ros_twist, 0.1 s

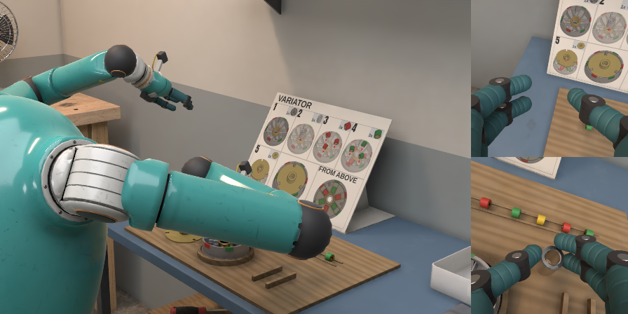R 533 -88 106, 80 1 -60, 22 -93 28, 14, tips 0 -15 145, 12 12 145, -12 19 147. L 558 285 292, 80 19 -56, 23 -97 0, 33, tips 0 26 145, 12 -25 147, -12 -25 147. Base. Camera -402 -1140 674, 60 75 -29, 78 -62 0

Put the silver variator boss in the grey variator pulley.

right_twist: {linear: {x: -0.113, y: 0.191, z: -0.001}, angular: {x: -0.01, y: 0.00, z: 0.26}}
right_gripper: {position: 0.000}
right_thumb: {thumb_x: 0.000, thumb_y: 0.000, thumb_z: 0.000}
right_index: {index_x: 0.000, index_y: 0.000, index_z: 0.000}
right_middle: {middle_x: 0.000, middle_y: 0.000, middle_z: 0.000}
left_twist: {linear: {x: 0.000, y: 0.000, z: 0.000}, angular: {x: 0.00, y: 0.00, z: 0.00}}
left_gripper: {position: 0.033}
left_thumb: {thumb_x: 0.000, thumb_y: 0.000, thumb_z: 0.000}
left_index: {index_x: 0.000, index_y: 0.000, index_z: 0.000}
left_middle: {middle_x: 0.000, middle_y: 0.000, middle_z: 0.000}
cmd_vel: {linear: {x: 0.000, y: 0.000}, angular: {z: 0.00}}
